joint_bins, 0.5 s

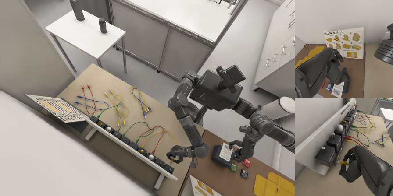R joints 121 1 -109 63 -101 99 -22, 657 -49 140, 49 9 -87, 0 -100 -10, 1, tips 18 35 106, 19 57 108, 7 45 63, -10 42 56, -22 42 51. L joints 141 45 -85 109 -91 104 -79, 468 179 320, 16 -23 -96, -82 -57 0, 12, tips 17 -28 106, 17 -66 108, 7 -43 74, -10 -40 66, -22 -39 59. Torso joints 173. Base. Camera 812 -245 1105, -42 -16 -89, -53 85 9

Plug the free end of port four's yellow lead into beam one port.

126 124 129 114 130 129 123 1 128 128 128 128 128 128 128 128 128 128 128 128 128 128 128 128 128 128 128 128 128 128 33 128 128 128 128 128 128 128 128 128 128 128 128 128 128 128 128 128 128 128
